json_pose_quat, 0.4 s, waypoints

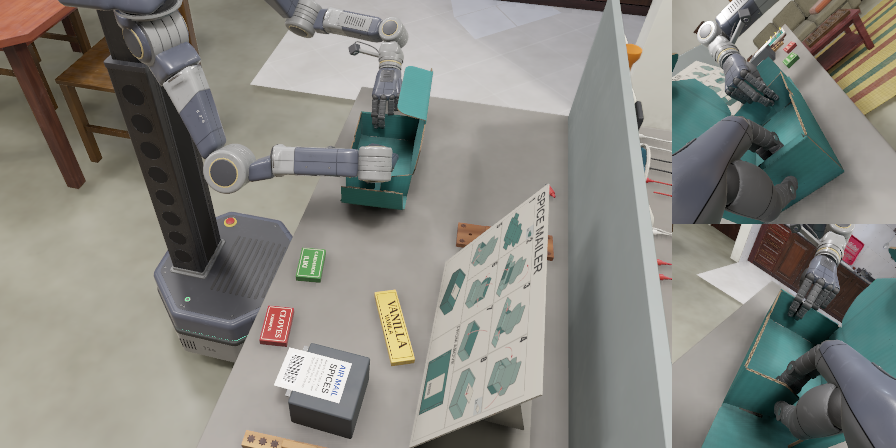R 498 -120 44, -13 21 -97, 1 98 21, 0, tips 12 44 122, 24 55 126, 7 58 126, -10 43 57, -22 42 51. L 478 106 46, 7 -27 -96, -6 96 -27, 4, tips 17 -42 121, 23 -61 125, 6 -61 124, -10 -43 56, -22 -41 51. Base. Camera 698 -1132 942, -19 67 -72, 97 26 -1
{"right": {"position": [0.498, -0.120, 0.044], "rotation": [0.068, 0.003, -0.992, -0.104], "gripper": 0.000, "thumb": [0.012, 0.044, 0.122], "index": [0.024, 0.055, 0.126], "middle": [0.007, 0.058, 0.126], "ring": [-0.010, 0.043, 0.057], "little": [-0.022, 0.042, 0.051]}, "left": {"position": [0.478, 0.106, 0.046], "rotation": [0.029, -0.034, 0.990, -0.136], "gripper": 0.004, "thumb": [0.017, -0.042, 0.121], "index": [0.023, -0.061, 0.125], "middle": [0.006, -0.061, 0.124], "ring": [-0.010, -0.043, 0.056], "little": [-0.022, -0.041, 0.051]}, "base": [0.000, 0.000, 0.000]}

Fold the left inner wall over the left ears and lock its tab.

{"right": {"position": [0.497, -0.120, 0.043], "rotation": [0.080, -0.035, -0.990, -0.113], "thumb": [0.016, 0.052, 0.119], "index": [0.023, 0.050, 0.124], "middle": [0.007, 0.052, 0.123], "ring": [-0.011, 0.043, 0.057], "little": [-0.021, 0.041, 0.051]}, "left": {"position": [0.476, 0.104, 0.020], "rotation": [0.004, -0.034, 0.992, -0.122], "gripper": 0.000, "thumb": [0.016, -0.044, 0.121], "index": [0.022, -0.057, 0.123], "middle": [0.006, -0.057, 0.123], "ring": [-0.010, -0.042, 0.057], "little": [-0.021, -0.041, 0.052]}}
